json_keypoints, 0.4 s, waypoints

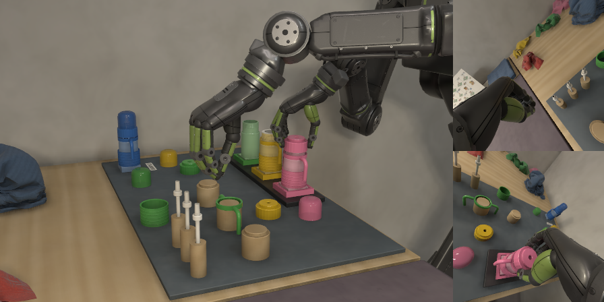R 372 -146 143, 0 -4 -100, 87 -49 2, 46, tips 16 14 124, 21 76 125, 4 76 125, -13 66 121, -28 70 109. L 681 178 215, 0 -1 -100, -98 17 0, 0, tips 15 -41 124, 22 -51 126, 4 -50 125, -12 -51 121, -28 -53 110. Base. Camera 939 912 470, -34 -90 -28, -94 35 -1
{"right": {"points": [371.2, -140.6, 262.5, 342.6, -129.3, 141.8, 400.5, -161.7, 143.3], "thumb": [15.6, 14.5, 124.3], "index": [20.9, 76.0, 125.3], "middle": [3.9, 75.8, 125.4], "ring": [-12.6, 66.5, 121.2], "little": [-28.1, 69.9, 109.5]}, "left": {"points": [680.6, 179.3, 335.5, 670.7, 179.8, 215.5, 690.4, 176.3, 215.5], "thumb": [14.7, -41.2, 124.2], "index": [21.6, -51.1, 125.9], "middle": [3.9, -49.8, 125.0], "ring": [-12.3, -51.1, 121.5], "little": [-27.9, -52.9, 109.5]}, "base": [0.0, 0.0, 0.000]}

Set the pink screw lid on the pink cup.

{"right": {"points": [370.9, -141.8, 256.4, 338.7, -130.2, 135.9, 403.1, -161.9, 137.0], "thumb": [15.8, 10.6, 124.3], "index": [21.2, 79.3, 125.4], "middle": [3.5, 79.4, 125.6], "ring": [-12.5, 69.8, 121.3], "little": [-28.0, 73.9, 109.5]}, "left": {"points": [679.5, 179.1, 335.0, 670.1, 180.1, 214.9, 690.0, 176.4, 215.1], "thumb": [14.9, -44.8, 123.0], "index": [21.2, -48.2, 124.9], "middle": [3.9, -50.0, 125.7], "ring": [-12.4, -51.0, 121.5], "little": [-27.8, -52.9, 109.5]}, "base": [0.0, -0.1, 0.000]}
